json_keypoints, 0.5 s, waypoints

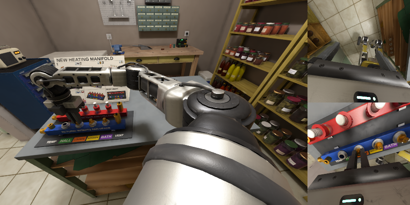R 530 -187 79, 1 1 -100, -88 -47 -1, 11. L 304 265 318, 0 0 -100, 0 -100 0, 110. Base. Head -62 38. Camera 78 -76 427, 37 -69 -62, -88 -47 0
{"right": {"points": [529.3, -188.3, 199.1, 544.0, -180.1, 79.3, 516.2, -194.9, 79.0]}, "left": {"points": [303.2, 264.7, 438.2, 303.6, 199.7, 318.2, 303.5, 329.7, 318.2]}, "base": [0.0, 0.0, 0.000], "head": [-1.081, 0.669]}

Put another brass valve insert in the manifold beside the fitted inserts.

{"right": {"points": [530.2, -187.9, 199.1, 549.3, -177.4, 79.1, 510.9, -197.8, 79.1]}, "left": {"points": [305.4, 264.3, 438.2, 305.4, 199.3, 318.2, 305.4, 329.3, 318.2]}}
